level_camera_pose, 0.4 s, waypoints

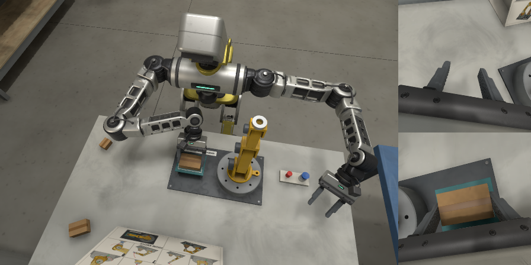R -47 889 361, -9 87 -49, -98 0 19, 88. L 406 822 161, -46 71 -54, -76 0 65, 54. Base. Camera 973, -1 87 49, 100 1 0
R488722340491587451402500519088 L602705290454571446424500565054 B500500500

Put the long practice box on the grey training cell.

R488723340491587451402500519078 L601705290
